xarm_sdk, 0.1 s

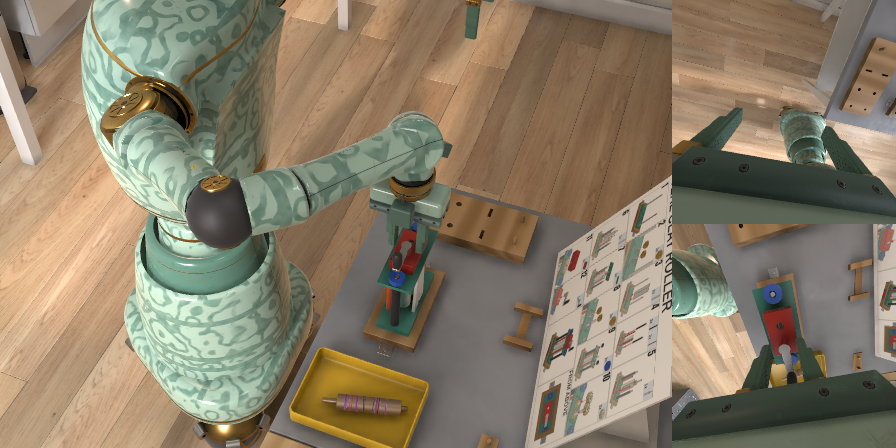R 520 -204 191, 0 -1 -100, 100 -1 0, 34. L 490 296 270, 0 0 -100, 0 -100 0, 110. Base. Camera 769 -1088 1280, -25 61 -75, 93 37 -2
right.set_servo_cartesian([519.5, -203.6, 191.0, 179.9, 0.8, 89.2])
right.set_gripper_position(262)
left.set_servo_cartesian([489.8, 295.7, 269.8, 179.8, 0.0, 0.0])
left.set_gripper_position(850)
base.move(0.0, 0.0, 0.0)

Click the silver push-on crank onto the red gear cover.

right.set_servo_cartesian([506.1, -201.6, 228.3, 179.9, 0.9, 88.9])
right.set_gripper_position(571)
left.set_servo_cartesian([489.3, 295.7, 270.0, 179.8, -0.1, 0.0])
base.move(0.2, 0.0, 0.0)
